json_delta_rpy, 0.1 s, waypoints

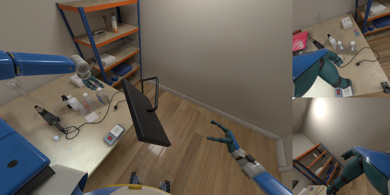R 475 -290 336, 37 93 -9, 93 -37 1, 96, tips 15 -12 123, 21 106 124, 4 106 125. L 589 448 425, 24 -43 -87, -10 -90 42, 58, tips 15 -11 125, 21 -84 126, 4 -83 125. Base. Camera 128 18 913, 66 14 -74, 21 -98 0

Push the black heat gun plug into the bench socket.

{"right": {"position": {"x": 1.1, "y": 0.5, "z": -0.5}, "rotation": {"roll": 0.1, "pitch": 0.0, "yaw": 0.0}}, "left": {"position": {"x": 1.1, "y": 0.4, "z": -0.8}, "rotation": {"roll": 0.3, "pitch": -0.1, "yaw": -0.1}, "thumb": {"thumb_x": 0.2, "thumb_y": 0.6, "thumb_z": -0.2}, "index": {"index_x": 0.0, "index_y": 0.0, "index_z": 0.1}, "middle": {"middle_x": 0.0, "middle_y": 0.2, "middle_z": 0.0}}, "base": {"forward": 2.1, "left": 67.0, "turn_left": -8.7}}
